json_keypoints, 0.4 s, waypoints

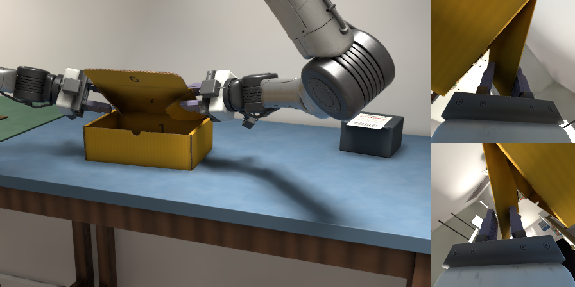R 384 -95 144, 21 96 -18, -58 -3 -82, 25. L 372 101 129, 30 -94 -18, 58 3 82, 33. Base. Camera -712 -551 413, 90 33 -30, 34 -94 0
{"right": {"points": [358.8, -210.3, 165.9, 397.1, -94.5, 162.2, 370.9, -95.8, 125.3]}, "left": {"points": [336.1, 213.6, 150.6, 387.6, 102.1, 150.6, 357.4, 100.5, 107.7]}, "base": [0.0, 0.0, 0.000]}

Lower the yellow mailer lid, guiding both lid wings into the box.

{"right": {"points": [349.3, -255.9, 200.7, 383.1, -139.1, 189.8, 357.6, -143.9, 152.8]}, "left": {"points": [335.4, 213.5, 149.8, 386.6, 102.0, 149.3, 356.7, 100.5, 106.9]}, "base": [0.0, -0.1, 0.000]}
